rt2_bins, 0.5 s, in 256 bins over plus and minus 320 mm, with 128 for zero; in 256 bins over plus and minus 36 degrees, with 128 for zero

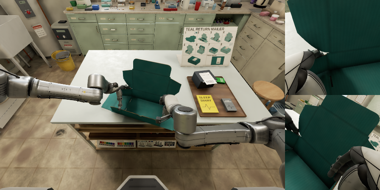R 496 -111 903, 26 10 -96, 97 2 26, 40, tips 14 23 134, 25 79 135, 7 79 135, -11 79 132. L 587 95 848, -31 -44 -84, -95 22 24, 104, tips 6 40 114, 25 -143 112, 7 -143 113, -11 -143 109. Base. Head 0 50. Camera 130 0 1452, 64 0 -77, 0 -100 0

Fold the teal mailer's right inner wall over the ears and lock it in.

0 107 91 123 122 113 242 158 128 128 128 128 128 128 128 128 128 128 128 128 128 128 128 128 128 128 1 128 128 128 128 128 128 128 128 128 128 128 128 128 128 128 128 128
